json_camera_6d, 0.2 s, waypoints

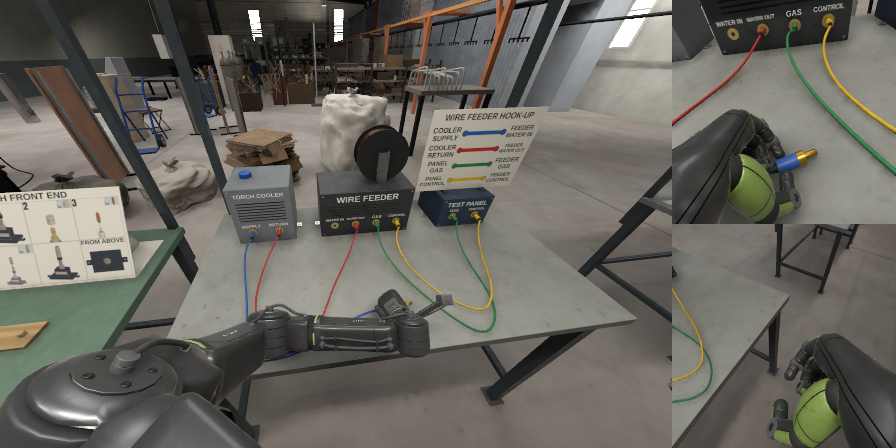R 454 210 299, -28 44 86, 94 -5 33, 12, tips 17 27 106, 17 67 108, 6 43 74, -10 40 66, -21 39 60. L 191 253 658, 40 54 74, 46 59 -67, 6, tips 18 -32 106, 18 -62 108, 6 -44 74, -10 -40 66, -21 -39 60. Base. Camera 599, 0 -79 -61
{"right": {"position": [0.454, 0.210, 0.299], "rotation": [-0.186, -0.898, 0.399, 0.943, -0.049, 0.330], "gripper": 0.012, "thumb": [0.017, 0.027, 0.106], "index": [0.017, 0.067, 0.108], "middle": [0.006, 0.043, 0.074], "ring": [-0.010, 0.040, 0.066], "little": [-0.021, 0.039, 0.060]}, "left": {"position": [0.191, 0.253, 0.658], "rotation": [0.796, -0.606, 0.012, 0.456, 0.587, -0.669], "gripper": 0.006, "thumb": [0.018, -0.032, 0.106], "index": [0.018, -0.062, 0.108], "middle": [0.006, -0.044, 0.074], "ring": [-0.010, -0.040, 0.066], "little": [-0.021, -0.039, 0.060]}, "base": [0.000, 0.000, 0.000]}

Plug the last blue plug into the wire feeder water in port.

{"right": {"position": [0.454, 0.209, 0.299], "rotation": [-0.187, -0.897, 0.400, 0.943, -0.049, 0.329], "gripper": 0.012, "thumb": [0.017, 0.027, 0.106], "index": [0.017, 0.066, 0.108], "middle": [0.006, 0.043, 0.074], "ring": [-0.010, 0.041, 0.065], "little": [-0.021, 0.039, 0.060]}, "left": {"position": [0.191, 0.255, 0.660], "rotation": [0.796, -0.605, 0.013, 0.457, 0.587, -0.668], "gripper": 0.003, "thumb": [0.018, -0.033, 0.107], "index": [0.018, -0.058, 0.108], "middle": [0.006, -0.044, 0.073], "ring": [-0.010, -0.040, 0.066], "little": [-0.021, -0.039, 0.060]}, "base": [0.000, 0.000, 0.000]}
